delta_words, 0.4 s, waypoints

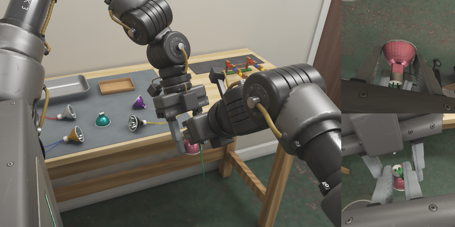R 53 410 541, -36 70 62, 86 0 51, 16. L 52 441 544, 26 87 -43, 86 0 52, 49. Camera 584, 1 55 83, 100 -1 0

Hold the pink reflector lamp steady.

R up 8 tipnear 1 close 16 L left 1 up 3 away 1 tipaway 0 close 9
